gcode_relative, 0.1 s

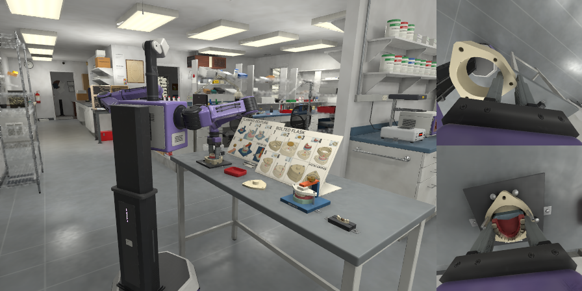R 405 -167 55, 0 0 -100, -44 -90 0, 61. L 390 290 253, 0 0 -100, 100 -8 0, 28. Base. Camera -958 -965 471, 85 48 -22, 49 -87 1

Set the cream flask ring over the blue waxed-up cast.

T1 G91 G1 X0.0 Y0.0 Z0.0 A0.0 B0.0 C0.0 S51.0
T2 G91 G1 X0.0 Y0.0 Z0.0 A0.0 B0.0 C0.0 S0.0
